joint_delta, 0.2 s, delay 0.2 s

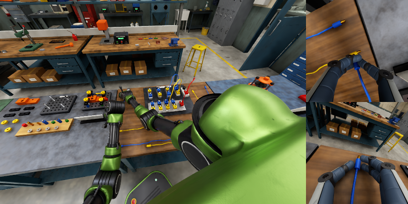R joints 2 41 43 14 -30 72, 881 -317 17, 70 -57 -43, -44 -82 38, 14, tips 0 -15 145, 12 16 146, -12 16 147. L joints -39 27 96 -39 -107 -127, 528 -55 83, -6 4 -100, 84 54 -3, 0, tips 0 10 144, 12 2 143, -12 -13 146. Torso joints 589. Base. Head -38 48. Camera 96 -49 732, 52 -41 -75, -61 -79 0

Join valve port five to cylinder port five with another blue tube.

R501502489502503498492t500502501i500495500m500495500 L500501499500500500500t500492497i500502499m500518492 B500500500 E501500
